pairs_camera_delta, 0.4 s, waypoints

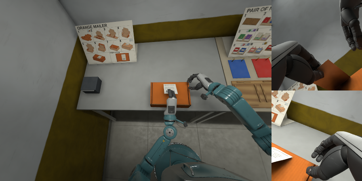R 323 -37 725, -32 22 92, -1 -97 23, 23, tips 15 28 125, 21 66 126, 4 66 125. L 207 12 719, 11 -65 76, 12 76 63, 0, tips 14 -41 123, 20 -51 126, 4 -52 125. Base. Camera 1648, -15 -38 -91

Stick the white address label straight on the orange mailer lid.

R: position x=+0 y=+0 z=+0 grip=+1 thumb thumb_x=-1 thumb_y=-1 thumb_z=-1 index index_x=+0 index_y=+0 index_z=+0 middle middle_x=+0 middle_y=+0 middle_z=+0 | L: position x=+3 y=+28 z=+25 thumb thumb_x=+1 thumb_y=-16 thumb_z=-7 index index_x=-1 index_y=+14 index_z=-6 middle middle_x=+1 middle_y=+6 middle_z=-2 | base forward=+0 left=+0 turn_left=+0.0
